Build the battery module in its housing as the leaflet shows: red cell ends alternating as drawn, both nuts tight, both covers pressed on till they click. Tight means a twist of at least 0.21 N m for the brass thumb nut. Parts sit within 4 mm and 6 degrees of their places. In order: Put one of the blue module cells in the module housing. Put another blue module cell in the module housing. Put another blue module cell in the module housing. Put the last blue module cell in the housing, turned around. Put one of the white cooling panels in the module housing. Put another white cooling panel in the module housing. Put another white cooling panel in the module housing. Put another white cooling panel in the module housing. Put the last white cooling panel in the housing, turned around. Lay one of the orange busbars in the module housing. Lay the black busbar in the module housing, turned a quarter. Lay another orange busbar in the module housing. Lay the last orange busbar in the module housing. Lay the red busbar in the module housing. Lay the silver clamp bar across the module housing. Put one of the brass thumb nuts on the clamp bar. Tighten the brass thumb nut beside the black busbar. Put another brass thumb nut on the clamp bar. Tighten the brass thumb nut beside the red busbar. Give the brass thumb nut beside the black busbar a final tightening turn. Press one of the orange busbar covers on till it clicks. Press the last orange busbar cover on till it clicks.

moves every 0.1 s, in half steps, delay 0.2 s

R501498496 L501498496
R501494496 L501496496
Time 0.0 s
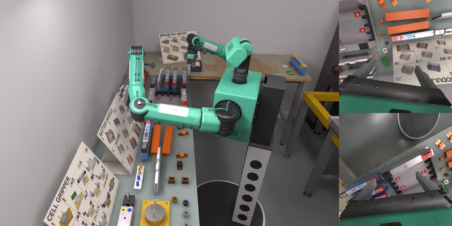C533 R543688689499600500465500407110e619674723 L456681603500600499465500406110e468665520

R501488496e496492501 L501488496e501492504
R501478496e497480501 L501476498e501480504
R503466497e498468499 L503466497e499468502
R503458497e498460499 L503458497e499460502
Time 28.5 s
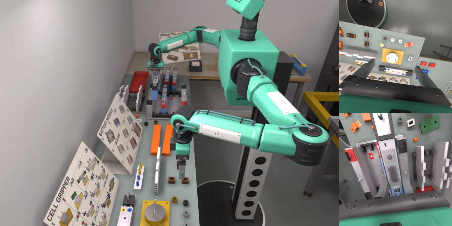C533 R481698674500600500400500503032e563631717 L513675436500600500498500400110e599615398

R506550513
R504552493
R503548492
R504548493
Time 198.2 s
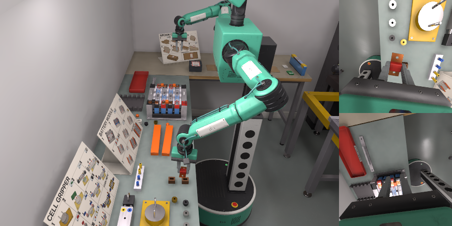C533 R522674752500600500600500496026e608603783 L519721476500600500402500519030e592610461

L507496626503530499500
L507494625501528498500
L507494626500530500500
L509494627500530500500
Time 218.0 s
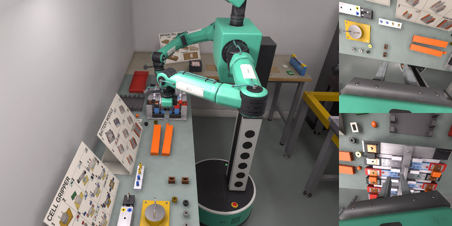C533 R486712667504600499466502594024e526656750 L499674511500600500502500600041e577616461

R492506428497434503500
R492510428497434501503
R490514427499434502500
R489520425499432502503
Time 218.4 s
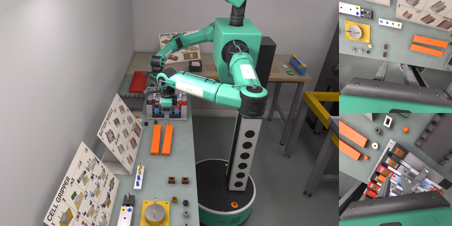C533 R483713651503600500425502566032e516656738 L499674511500600500502500600041e577616461

R491526425497432501500
R492536428497434501503
R492552430499434504500
R492566436499440502500
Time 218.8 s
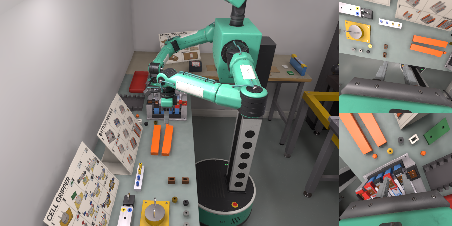C533 R481719635502600500403502522038e509657723 L499674511500600500502500600041e577616461

R495574452499456502500
R497572470499472502500
R502558488499486502500
R501538498497494501500
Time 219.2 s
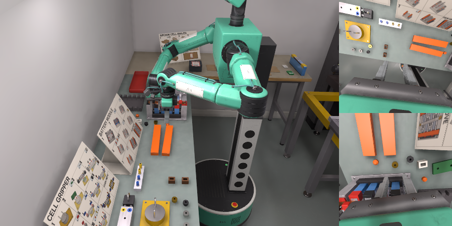C533 R479734624501600501401501488038e506662710 L499674511500600500502500600041e577616461

R504524501
R504512501
R502504501
hold
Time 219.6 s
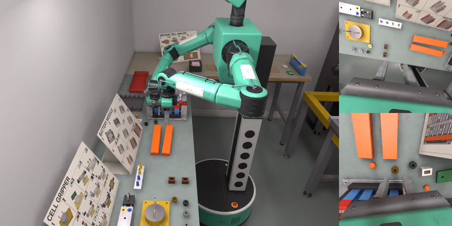C533 R480741623500600500401500485038e507665709 L499674511500600500502500600041e577616461

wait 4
R503498503
hold
hold
R503522503
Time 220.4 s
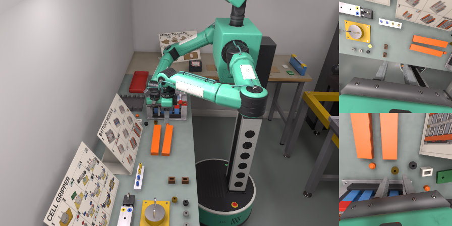C533 R479741623500600500401500486038e508665709 L499674511500600500502500600041e577616461

R505544504
R506552502
R504546499
R504540501
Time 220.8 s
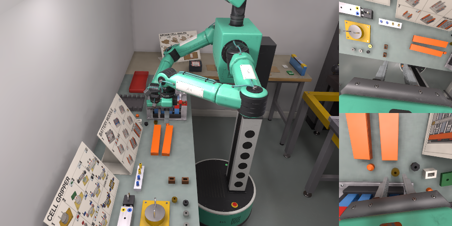C533 R480748623500600500401500486038e509668708 L499674511500600500502500600041e577616461

R503534503
R501524503
R501516503
R502508501
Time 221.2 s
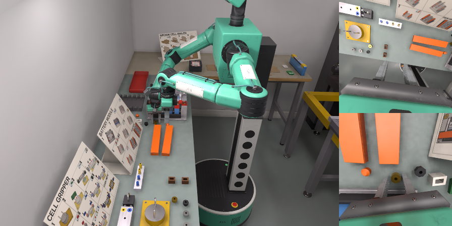C533 R480756623500600500401500486038e511671706 L499674511500600500502500600041e577616461

hold
hold
R502498501500500500477
hold
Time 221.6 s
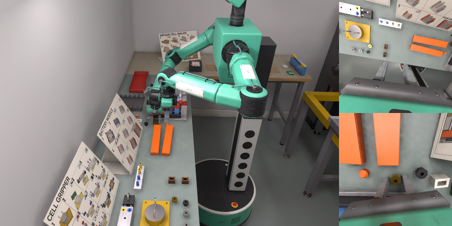C533 R480757623500600500401500486038e511672705 L499674511500600500502500600041e577616461

hold
R503498503
hold
hold
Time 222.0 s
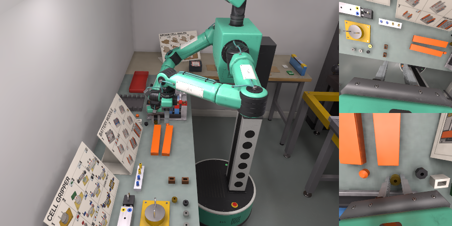C533 R480757623500600500401500486027e511672705 L499674511500600500502500600041e577616461

hold
R502470501
R502440501
R499410502
R500392506500498500500
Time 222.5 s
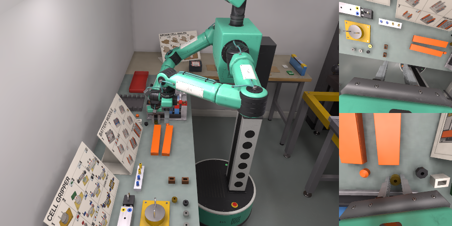C533 R480755623500600500401500486027e511671706 L499674511500600500502500600041e577616461

R499384516500494500500
R497384528500488500500
R493398554501478498500
R488418580501468498500
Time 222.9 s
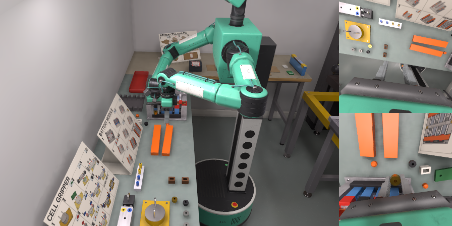C533 R480731625499600500402499483027e506658714 L499674511500600500502500600041e577616461

R485448603501460498500
R485474615501454498500
R483488621501450498500
R483490621501452498500
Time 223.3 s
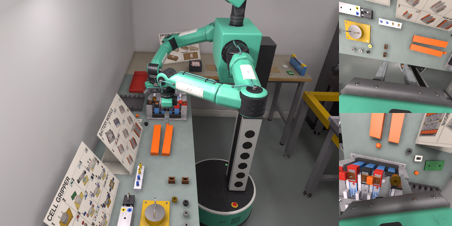C533 R477717639500600500407500463027e507650727 L499674511500600500502500600041e577616461

R482492618500452500500
R484494613502454501500
R486502599502458501500
R491512579501466498500
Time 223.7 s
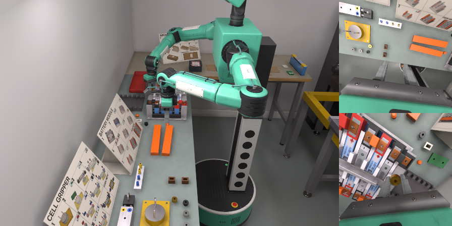C533 R472715667499600500429500429027e518641748 L499674511500600500502500600041e577616461

R494522549501480498500
R498524525500492500500
R501516509
hold
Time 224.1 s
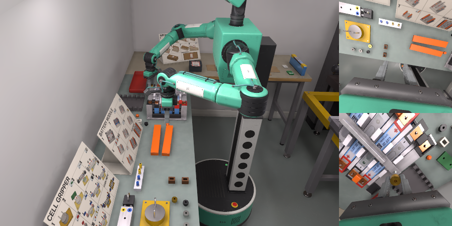C533 R470717681500600500445500417027e522640754 L499674511500600500502500600041e577616461

hold
hold
R502500501
R502504501
R501508498499498502500
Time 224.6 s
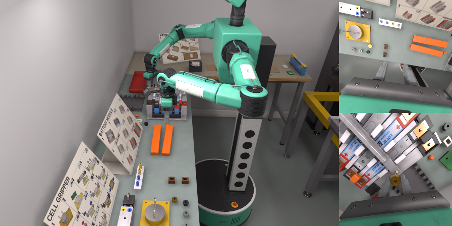C533 R470720682500600500446500416027e523641754 L499674511500600500502500600041e577616461

R501510498
R503510499498500499500
R502510501
R502508501
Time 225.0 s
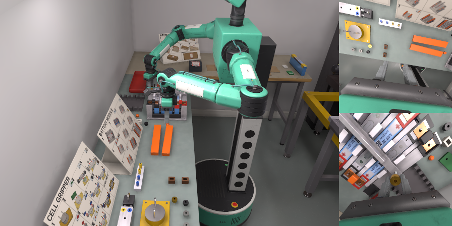C533 R470722681499600500446499416027e523642753 L499674511500600500502500600041e577616461

R504508501499500502500
R504510501
R504510501
R501508503
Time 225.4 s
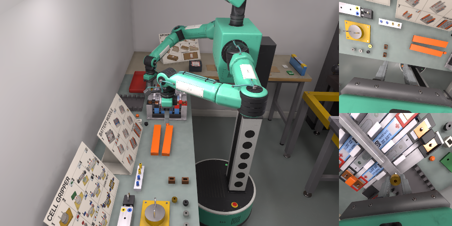C533 R470724681499600499446499416027e523643753 L499674511500600500502500600041e577616461

R501508503
R504510501
R504510501
R503508503
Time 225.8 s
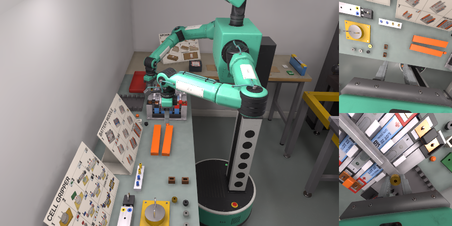C533 R469726681499600499446499416027e523644753 L499674511500600500502500600041e577616461

R503498503
hold
hold
hold
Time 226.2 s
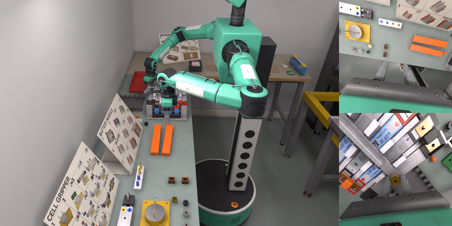C533 R469727681499600499446498416027e523644753 L499674511500600500502500600041e577616461

hold
hold
R503498503500516500500
R503498503500536500500
R503498503500566500500
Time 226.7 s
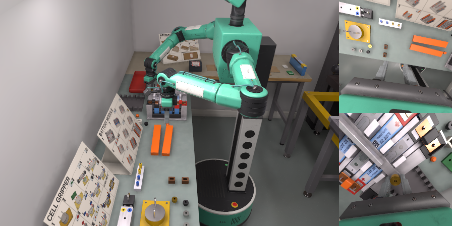C533 R469727681499600499443498418027e523644753 L499674511500600500502500600041e577616461

R503498503498592499500
R504498501498606499500
R504498501498608499500
R502498501497608501500
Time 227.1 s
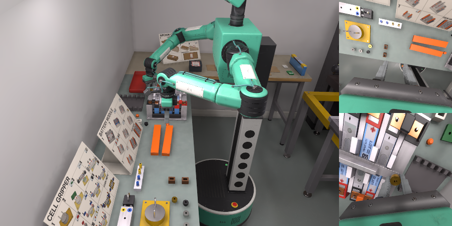C533 R470727681499600499406499466027e525648753 L499674511500600500502500600041e577616461

R502498501497610501500e505514497
R502498501497608501500
R502498501499610502500
R502498501497608501500
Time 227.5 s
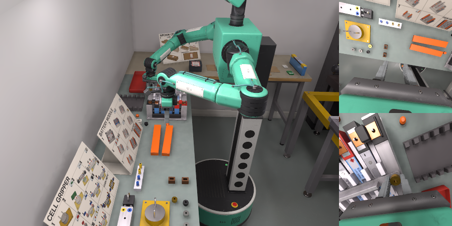C533 R470727681499600499410500544027e527651753 L499674511500600500502500600041e577616461

R500498500497608501500
R500498500499610502500
R500498500498610499500
R500498500497608501500
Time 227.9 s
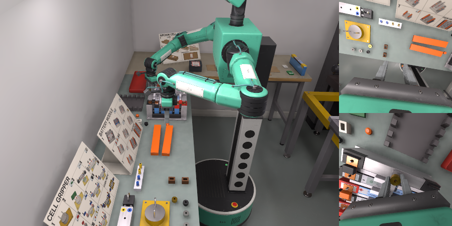C533 R470727681498600499468501595027e529656752 L499674511500600500502500600041e577616461

R499498502499608502500e506516496
R499498502497608501500
R499498502497610501500
R499498502497610501500
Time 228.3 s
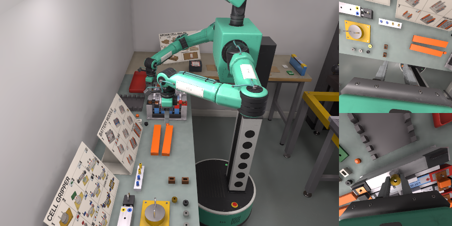C533 R470727681498600499545502589027e531660751 L499674511500600500502500600041e577616461

R501498503497610501500
R501498503497608501500
R502498501497608501500
R502498501499594502500e505518491
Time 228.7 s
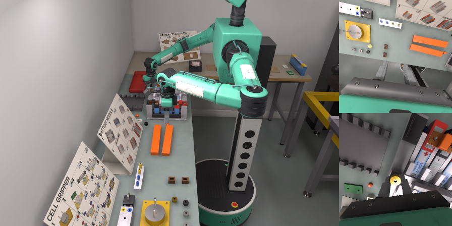C533 R470727681498600499592502538027e533664750 L499674511500600500502500600041e577616461

R502498501499574502500
R502496501499542502500
R504496501499516502500
hold
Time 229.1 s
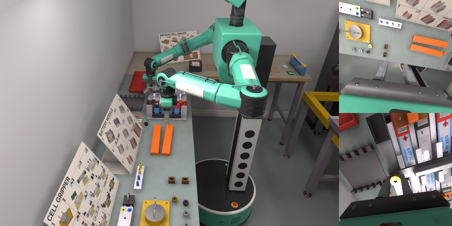C533 R469727681498600500597501478027e534668749 L499674511500600500502500600041e577616461

hold
R504498501500484500514
R504498501500464500509
R503498503500434500500
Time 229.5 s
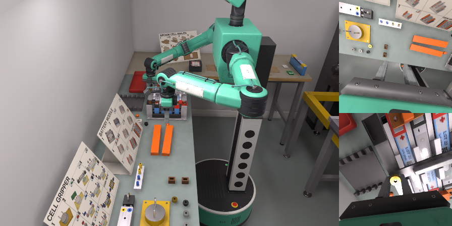C533 R469727681499600499598501479037e535669749 L499674511500600500502500600041e577616461

R503498503500410500500
R501498503502396501500
R501500503500394500500
R501498503500392500500
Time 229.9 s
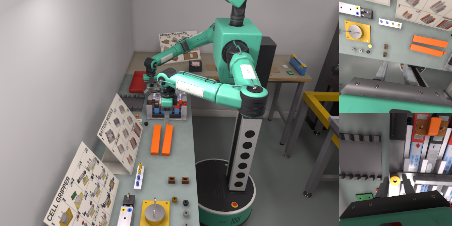C533 R470727681498600499593502537036e533665750 L499674511500600500502500600041e577616461

R501498503499392502500
R502498501500394500500
R504498501502394501500
R503498503502394501500
